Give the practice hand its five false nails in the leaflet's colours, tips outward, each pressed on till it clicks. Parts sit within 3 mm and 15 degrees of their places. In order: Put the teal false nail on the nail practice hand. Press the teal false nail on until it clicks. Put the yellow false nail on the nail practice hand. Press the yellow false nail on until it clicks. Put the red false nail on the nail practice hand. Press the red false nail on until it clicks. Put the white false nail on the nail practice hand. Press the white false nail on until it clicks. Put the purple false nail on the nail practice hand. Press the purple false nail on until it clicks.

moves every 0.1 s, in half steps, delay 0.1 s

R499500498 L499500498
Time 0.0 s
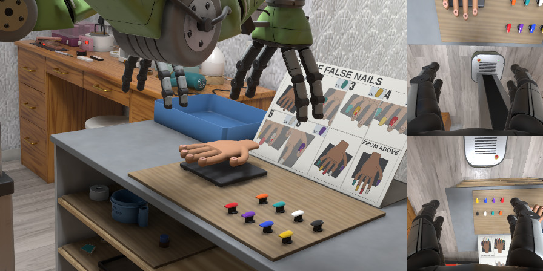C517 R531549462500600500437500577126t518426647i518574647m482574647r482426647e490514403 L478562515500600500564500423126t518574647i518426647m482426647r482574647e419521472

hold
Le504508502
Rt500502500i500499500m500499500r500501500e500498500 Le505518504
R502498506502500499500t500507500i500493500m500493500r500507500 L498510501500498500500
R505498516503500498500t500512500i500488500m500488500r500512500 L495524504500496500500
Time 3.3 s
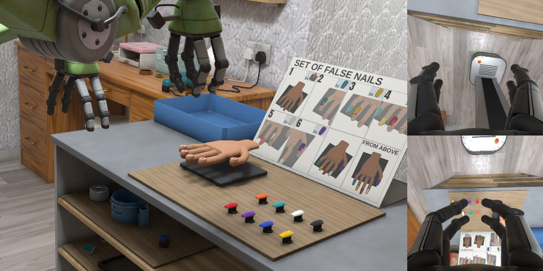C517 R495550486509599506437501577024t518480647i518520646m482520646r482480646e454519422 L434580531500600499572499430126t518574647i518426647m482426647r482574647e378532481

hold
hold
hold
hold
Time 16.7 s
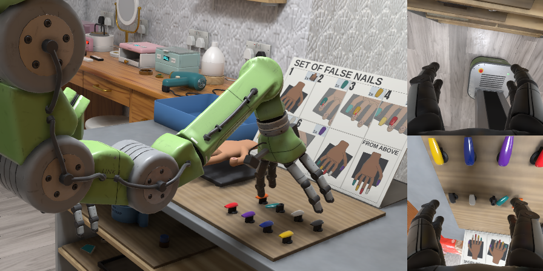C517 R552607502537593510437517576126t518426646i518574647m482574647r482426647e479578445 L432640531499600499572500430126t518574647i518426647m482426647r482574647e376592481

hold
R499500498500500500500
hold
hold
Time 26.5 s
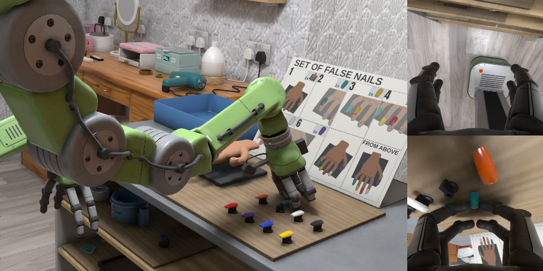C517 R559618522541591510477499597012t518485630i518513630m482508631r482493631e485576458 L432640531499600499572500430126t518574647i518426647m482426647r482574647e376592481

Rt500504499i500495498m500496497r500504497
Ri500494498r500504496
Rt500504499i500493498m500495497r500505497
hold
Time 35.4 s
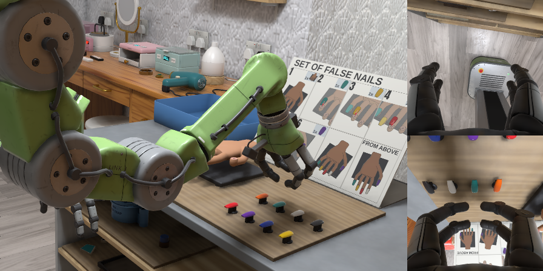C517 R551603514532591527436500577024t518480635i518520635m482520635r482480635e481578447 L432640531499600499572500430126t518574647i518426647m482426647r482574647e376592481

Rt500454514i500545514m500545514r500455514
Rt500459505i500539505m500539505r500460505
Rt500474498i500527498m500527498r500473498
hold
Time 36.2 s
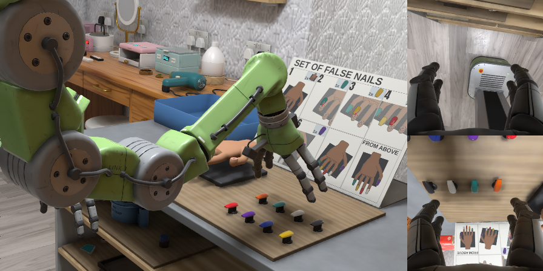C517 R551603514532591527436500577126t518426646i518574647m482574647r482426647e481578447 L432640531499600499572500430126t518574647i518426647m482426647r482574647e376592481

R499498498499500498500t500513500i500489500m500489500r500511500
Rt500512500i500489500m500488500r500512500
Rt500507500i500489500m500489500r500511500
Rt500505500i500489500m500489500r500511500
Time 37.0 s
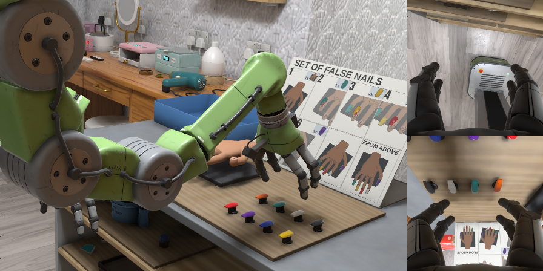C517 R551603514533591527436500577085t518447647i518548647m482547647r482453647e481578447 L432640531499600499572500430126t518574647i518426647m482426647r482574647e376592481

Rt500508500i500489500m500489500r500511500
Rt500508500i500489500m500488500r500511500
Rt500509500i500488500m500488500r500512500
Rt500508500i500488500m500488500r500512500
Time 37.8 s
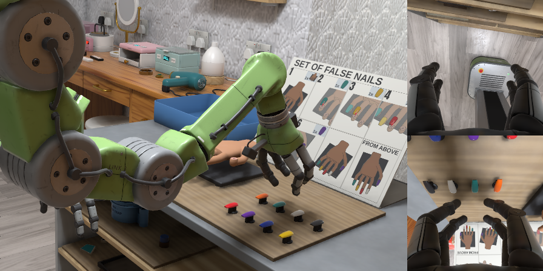C517 R551603514533591527436500577038t518469647i518522647m482524647r482476647e481578447 L432640531499600499572500430126t518574647i518426647m482426647r482574647e376592481

Rt500502499i500494498m500494498r500506498
Rt500504498i500490497m500490497r500511497
Rt500504500i500500499m500499500r500501500
Rt500504500i500498500m500497500r500502500
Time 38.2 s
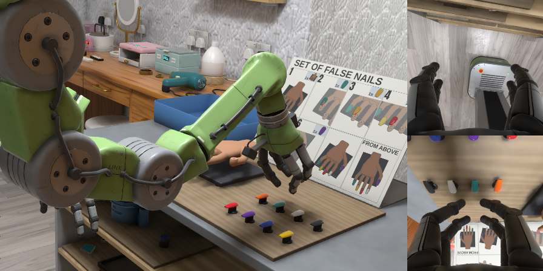C517 R551603514533591527436500577021t518478646i518515645m482515645r482485645e481578447 L432640531499600499572500430126t518574647i518426647m482426647r482574647e376592481

Rt500505499i500496499m500496499r500504499
R499500498t500499500i500503501m500503500r500497500
R497516500t500500501i500505501m500505501r500495501
R497534500
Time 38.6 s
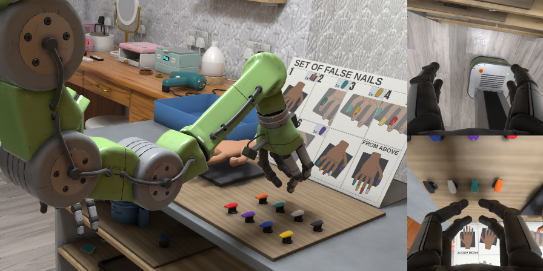C517 R551603514533591527436500577019t518480646i518515645m482516645r482484645e481578447 L432640531499600499572500430126t518574647i518426647m482426647r482574647e376592481

R499538498501500502500r500497501
R499532498
R499522498
R499514498
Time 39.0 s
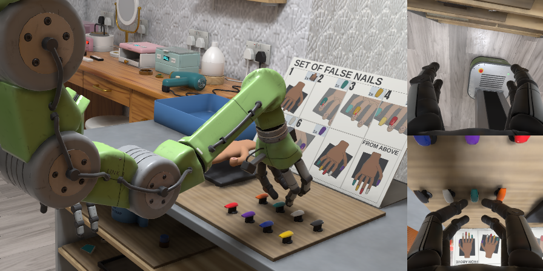C517 R550611514532591527436500577024t518480647i518520646m482520646r482480647e480581445 L432640531499600499572500430126t518574647i518426647m482426647r482574647e376592481

R499506498
R499504498
hold
hold
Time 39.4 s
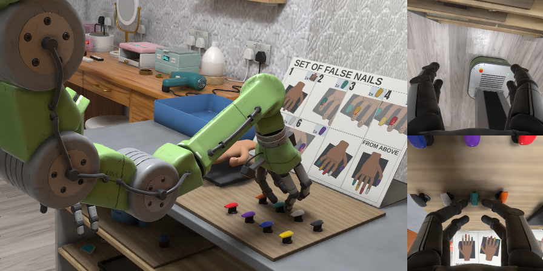C517 R550612514532591527436500577024t518480647i518520646m482520646r482480647e480582445 L432640531499600499572500430126t518574647i518426647m482426647r482574647e376592481

hold
R498498497t500505500i500496500m500495500r500505500
R498498497499502498500
Rt500505500i500496500r500505500
Rt500505500i500496500m500495500r500505500
Ri500496500m500496500r500504500
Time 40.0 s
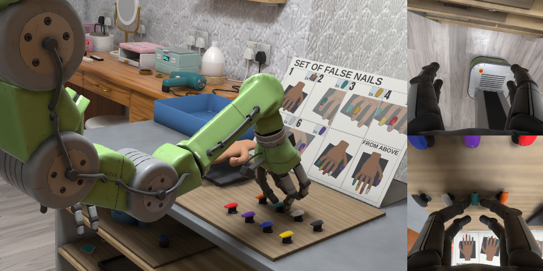C517 R550612514533591526437500577015t518485647i518516646m482515646r482485647e479582445 L432640531499600499572500430126t518574647i518426647m482426647r482574647e376592481

Rt500501500i500499500m500499500r500501500
Rt500503498i500497498m500498498r500503498
hold
Rt500504499i500495499m500496499r500504499
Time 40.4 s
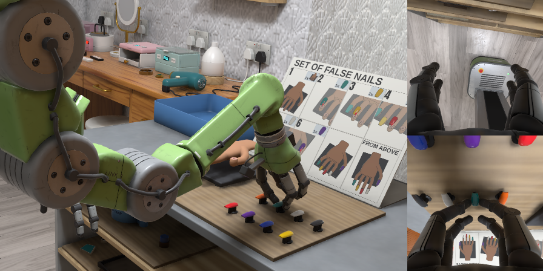C517 R550612514533591526437500577012t518487647i518515646m482512645r482489646e479582445 L432640531499600499572500430126t518574647i518426647m482426647r482574647e376592481

hold
hold
R499492498
R497484500
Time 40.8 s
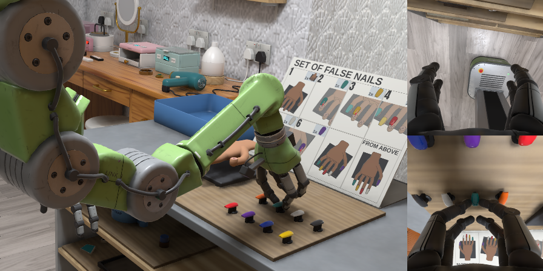C517 R550612514533591526437500577011t518487647i518514647m482509645r482491645e479582445 L432640531499600499572500430126t518574647i518426647m482426647r482574647e376592481

R496470501
R492456506
R480444517
R464438529
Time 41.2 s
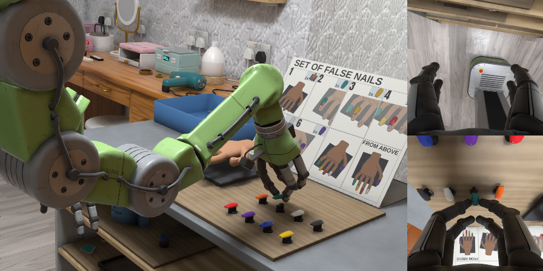C517 R550607514533591527437500577011t518487647i518514647m482508645r482492645e480580446 L432640531499600499572500430126t518574647i518426647m482426647r482574647e376592481

R448440544
R435446554
R428456561
R424464565
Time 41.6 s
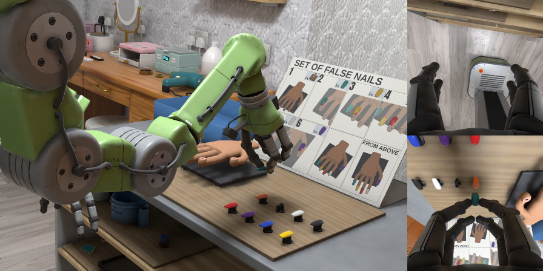C517 R538593525533591526437501577011t518487647i518514647m482508645r482492645e476573455 L432640531499600499572500430126t518574647i518426647m482426647r482574647e376592481

R422474566
R422480566501498502500
R420486567
R422490566
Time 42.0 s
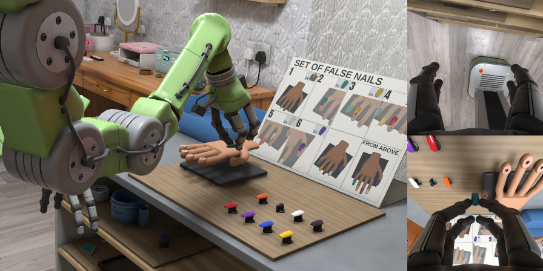C517 R521588539533591526436500577011t518487647i518514647m482508645r482492645e470568464 L432640531499600499572500430126t518574647i518426647m482426647r482574647e376592481

R420496567
R422500566
R430502557
R443504548
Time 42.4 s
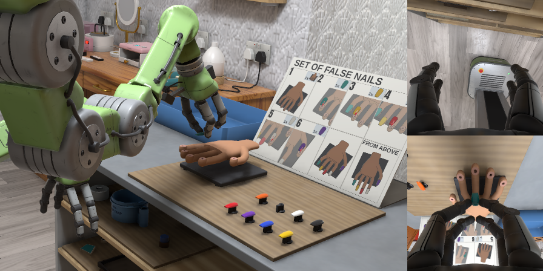C517 R505588554533591526436501577011t518488647i518514647m482508645r482492645e464564472 L432640531499600499572500430126t518574647i518426647m482426647r482574647e376592481

R460504533503500500500
R473502520
R486502508
R492500503
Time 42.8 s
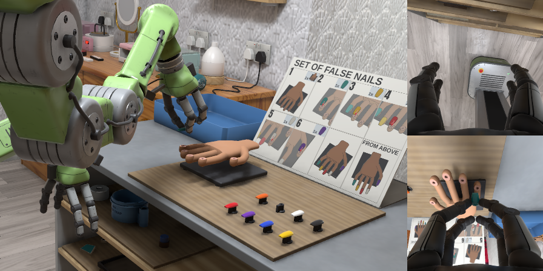C517 R497589561533591527437500577011t518488647i518514647m482508645r482492645e461563475 L432640531499600499572500430126t518574647i518426647m482426647r482574647e376592481

hold
hold
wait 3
R502498496
hold
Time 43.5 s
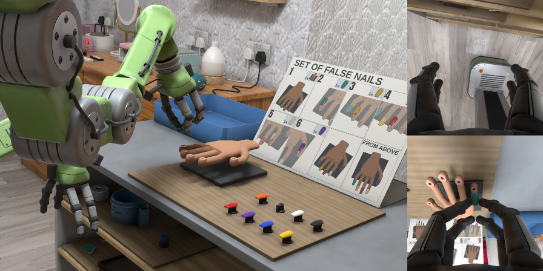C517 R496589562532591527436500577011t518488647i518514647m482508645r482492645e461563476 L432640531499600499572500430126t518574647i518426647m482426647r482574647e376592481

hold
R500496497
hold
R500500497
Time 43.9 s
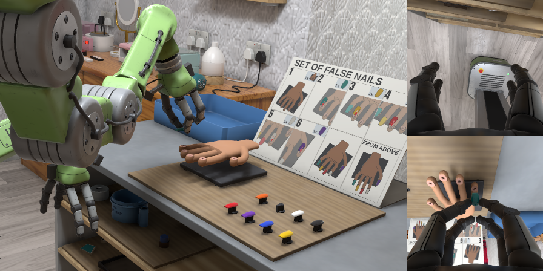C517 R497589561532591527436500577011t518488647i518514647m482508645r482492645e461563476 L432640531499600499572500430126t518574647i518426647m482426647r482574647e376592481

R500516497
R500532497500498500500
R500534497
R500528497
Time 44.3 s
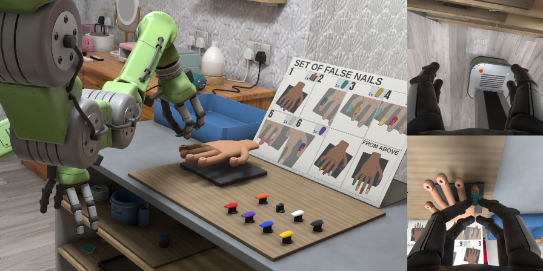C517 R497594561532591527436500577011t518488647i518514647m482508645r482492645e461566475 L432640531499600499572500430126t518574647i518426647m482426647r482574647e376592481

R500520497
R500514497
R500506497
R500506497
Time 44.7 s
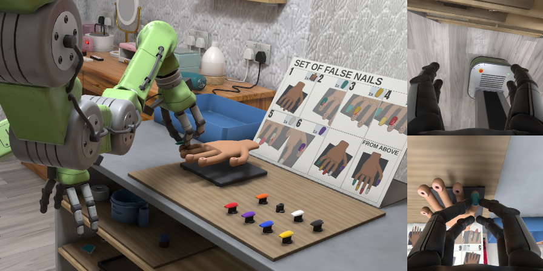C517 R497598561532591527436500577011t518488647i518514647m482508645r482492645e461568474 L432640531499600499572500430126t518574647i518426647m482426647r482574647e376592481

R500504497
R499504498
hold
R500502497
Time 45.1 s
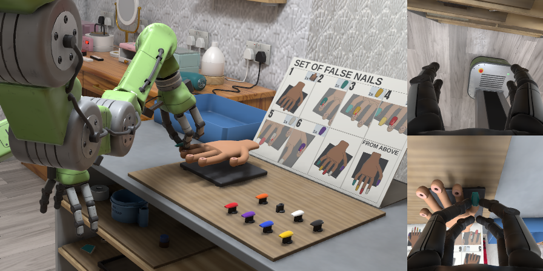C517 R497599561532591527436500577011t518487647i518514647m482508645r482492645e460568474 L432640531500600499572500430126t518574647i518426647m482426647r482574647e376592481

hold
hold
R500498497504500502500t500502499
R502498496508500507500t500501500i500499500
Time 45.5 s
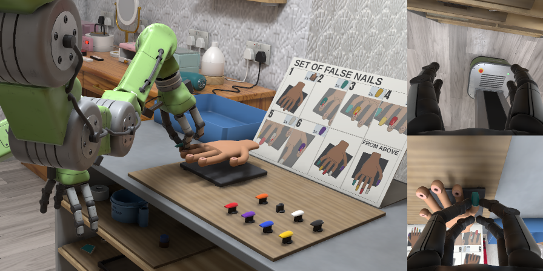C517 R497599561532591528436499577011t518487647i518514647m482508645r482492645e461569473 L432640531500600499572500430126t518574647i518426647m482426647r482574647e376592481

R504498495510500507500t500499500i500501500m500501500r500499500
R504498495510500507500t500499500i500502500m500502500r500498500
R502496496506500505500t500498500i500502500m500503500r500497500
R500496497502500503500t500497500i500502500m500503500r500497500
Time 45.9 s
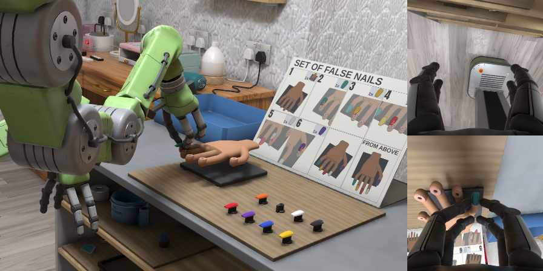C517 R497599561527590533436491576014t518486647i518516647m482509645r482491645e462571471 L432640531499600499572500430126t518574647i518426647m482426647r482574647e376592481

R500492497504500502500t500496500i500503500m500504500r500496500
R500488497505500504500i500501500m500504501r500495501
R500484497505500504500m500504501
R499480498505500504500t500500499m500504501r500496501
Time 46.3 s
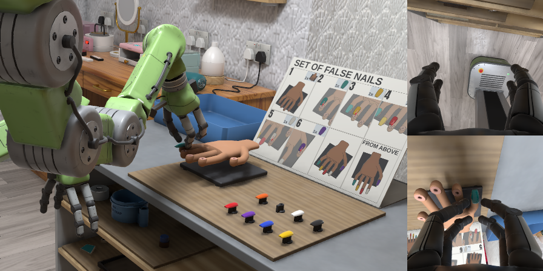C517 R497597561525590536436487576020t518482647i518518647m482514646r482485646e463571470 L432640531499600499572500430126t518574647i518426647m482426647r482574647e376592481

R495484506505500504500
R490488513i500499500
R488494514502502503500
R490498510
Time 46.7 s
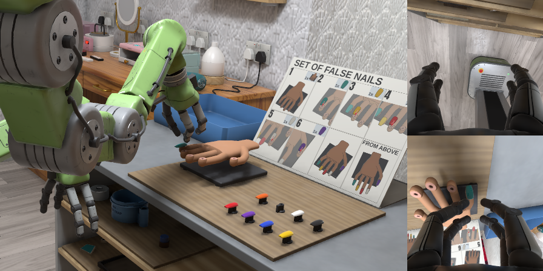C517 R496594563523589538437484576019t518483646i518518647m482517646r482483646e463570471 L432640531499600499572500430126t518574647i518426647m482426647r482574647e376592481

R494500505
hold
R500498497
R500498497
hold
R500502497
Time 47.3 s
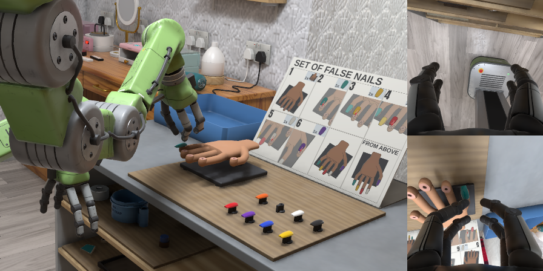C517 R495594565523589539437483576019t518483646i518517647m482517646r482483646e462569472 L432640531499600499572500430126t518574647i518426647m482426647r482574647e376592481

R500506497501498502500
R499510496
R499510496
R499514496t500500501
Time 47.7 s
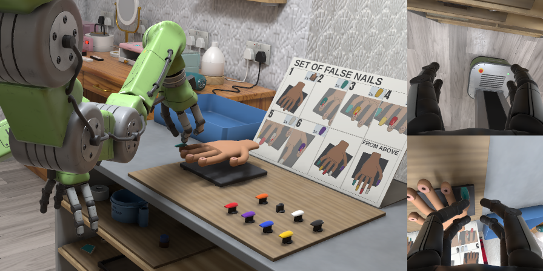C517 R495596564522589539437483576018t518483646i518517647m482517646r482483646e463570472 L432640531499600499572500430126t518574647i518426647m482426647r482574647e376592481

R498518497500500500500
R499520498t501498502
R497524500
Rt501496502
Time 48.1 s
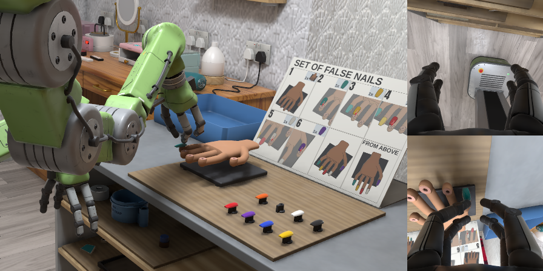C517 R495596564523589539437483575015t518486645i518517647m482517646r482483646e463571471 L432640531500600499572500430126t518574647i518426647m482426647r482574647e376592481

R497522500t501495503
hold
Rt502494503
R497518500t502490503i500503499m500503500r500497500
R499502498500500500500t502489503
R502484496t502488503
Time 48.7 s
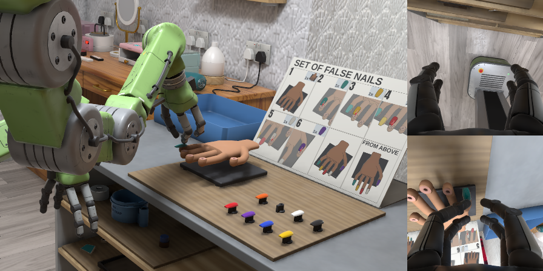C517 R495596564523589539437483575019t518484646i518519646m482519646r482481646e463571472 L432640531499600499572500430126t518574647i518426647m482426647r482574647e376592481

R510470483t502489503i500501500
R519462468502500499500t500499500
R532466449499500498500t499505498
R541472434498500497500
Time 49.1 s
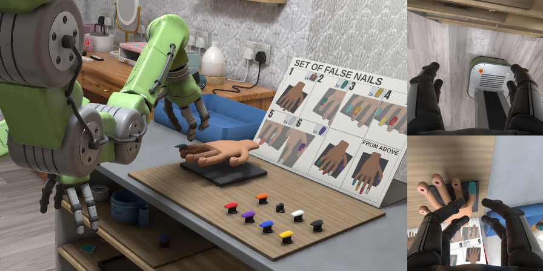C517 R499590558523589539436484575028t519476648i518520646m482520646r482480646e464570469 L432640531500600499572500430126t518574647i518426647m482426647r482574647e376592481

R550480423495500496500t499504499
R555486416495500496500
R557492412495500496500
R556498411
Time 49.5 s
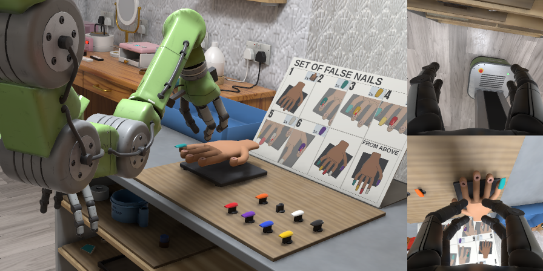C517 R510587541525589537436487575024t519480647i518520646m482520646r482480646e468574460 L432640531500600499572500430126t518574647i518426647m482426647r482574647e376592481

R557502410493502498500
R557506412493502498500
R557510412495500496500
R557512412495500496500
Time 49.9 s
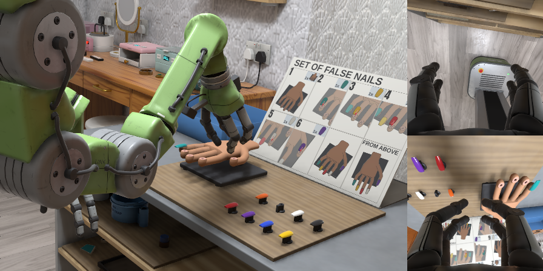C517 R522588522527590534436490576024t519480647i518520646m482520646r482480646e471577449 L432640531500600499572500430126t518574647i518426647m482426647r482574647e376592481

R557514412495502496500
R557518412495502496500
R555522414495500496500
R554524415495500496500
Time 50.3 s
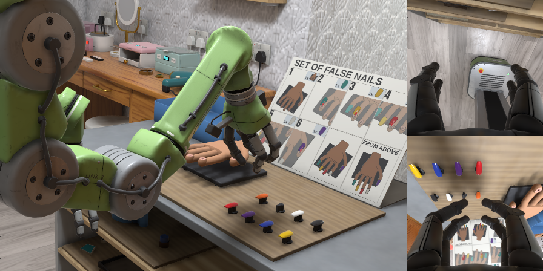C517 R534592504529590532436494576024t519480647i518520646m482520646r482480646e473581439 L432640531499600499572500430126t518574647i518426647m482426647r482574647e376592481

R552528416495502496500
R552530419495502496500
R544532429495500496500
R537530442
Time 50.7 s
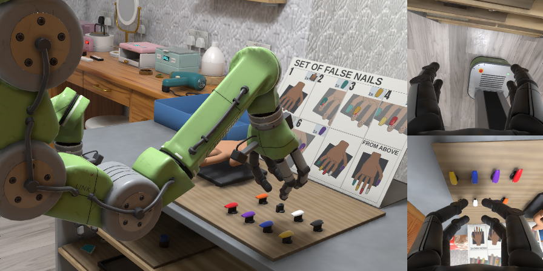C517 R545598487532590529436498576024t519480647i518520646m482520646r482480646e474585431 L432640531499600499572500430126t518574647i518426647m482426647r482574647e376592481

R524524459496502498500
R515516474
R508508487499500498500
R502502493
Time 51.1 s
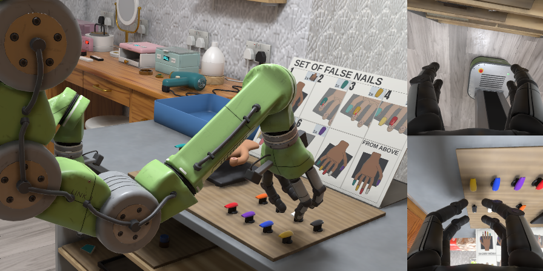C517 R549602481532591527436500577024t519480647i518520646m482520646r482480646e474586429 L432640531499600499572500430126t518574647i518426647m482426647r482574647e376592481

hold
R499500498
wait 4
R497498500
R496498501
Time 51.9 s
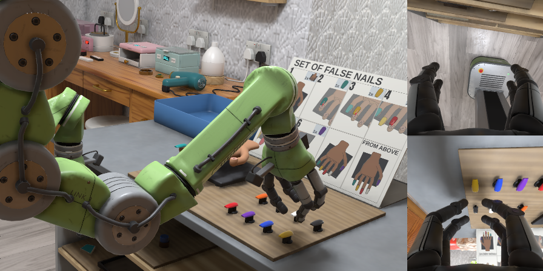C517 R550602480532591527436500577024t519480647i518520646m482520646r482480646e474587429 L432640531499600499572500430126t518574647i518426647m482426647r482574647e376592481

hold
hold
hold
R499518498
R499536498
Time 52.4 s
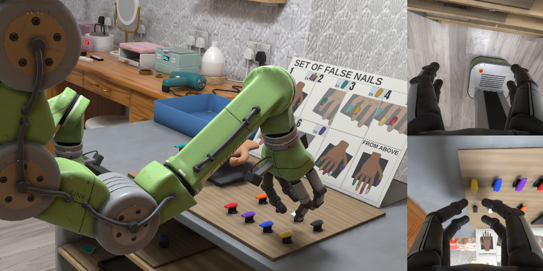C517 R549602480532591527436500577024t519480647i518520646m482520646r482480646e474587429 L432640531499600499572500430126t518574647i518426647m482426647r482574647e376592481

R499540498
R499532498
R497522500
R496514498
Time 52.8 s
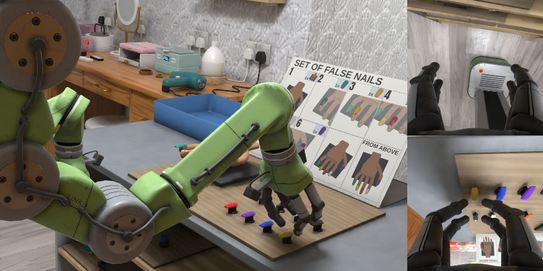C517 R549610480532591527436500577024t518480647i518520646m482520646r482480646e472590427 L432640531499600499572500430126t518574647i518426647m482426647r482574647e376592481

R499508498
R499504498
Re496484498
Re494482499
